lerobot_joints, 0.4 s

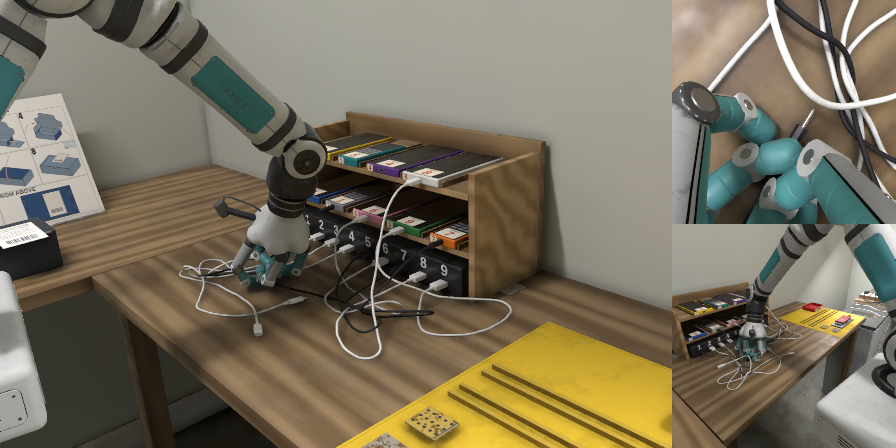R joints -7 31 105 24 55 -8, 533 147 -3, -18 31 -93, 98 3 -18, 19, tips 0 -22 134, -21 7 91, 10 12 130, 15 0 115, 10 -10 117. Torso joints 549. Base. Camera 165 -793 459, 45 83 -34, 86 -50 -7
{"j1.pos": -7.5, "j2.pos": 30.7, "j3.pos": 105.4, "j4.pos": 23.9, "j5.pos": 54.8, "j6.pos": -8.3, "grip.pos": 12, "thumb_x.pos": 0.0, "thumb_y.pos": -22.1, "thumb_z.pos": 133.8, "index_x.pos": -20.7, "index_y.pos": 6.9, "index_z.pos": 91.1, "middle_x.pos": 9.8, "middle_y.pos": 11.6, "middle_z.pos": 130.2, "ring_x.pos": 14.8, "ring_y.pos": 0.2, "ring_z.pos": 115.3, "little_x.pos": 10.1, "little_y.pos": -9.7, "little_z.pos": 116.6, "t1.pos": 548.5, "forward.pos": 0.0, "left.pos": 0.0, "turn_left.pos": 0.0}

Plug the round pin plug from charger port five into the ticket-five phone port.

{"j1.pos": -7.5, "j2.pos": 30.7, "j3.pos": 105.4, "j4.pos": 24.0, "j5.pos": 54.8, "j6.pos": -8.3, "grip.pos": 0, "thumb_x.pos": 0.0, "thumb_y.pos": -9.2, "thumb_z.pos": 128.1, "index_x.pos": -19.9, "index_y.pos": 6.9, "index_z.pos": 93.5, "middle_x.pos": 6.1, "middle_y.pos": 8.0, "middle_z.pos": 125.4, "ring_x.pos": 13.9, "ring_y.pos": -5.1, "ring_z.pos": 110.2, "little_x.pos": 13.3, "little_y.pos": -4.2, "little_z.pos": 111.5, "t1.pos": 548.5, "forward.pos": 0.0, "left.pos": 0.1, "turn_left.pos": 0.0}
